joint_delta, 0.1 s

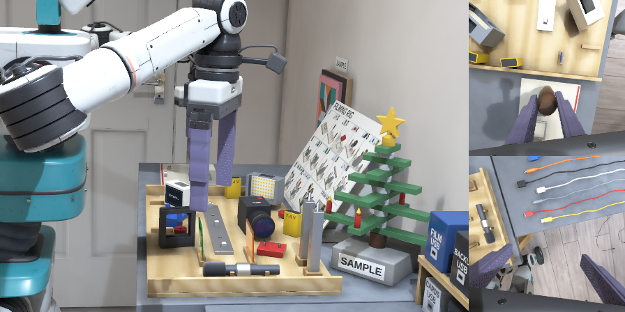R joints 132 82 -105 118 -72 111 -117, 330 -389 253, 0 0 -100, -42 -91 0, 128. L joints 112 73 -112 105 -84 88 132, 423 395 130, 0 0 -100, -98 -20 0, 33. Torso joints 387. Base. Camera 168 -1322 535, 20 95 -24, 98 -19 5

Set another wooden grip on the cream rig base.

L490496485485491477561485 B500500500
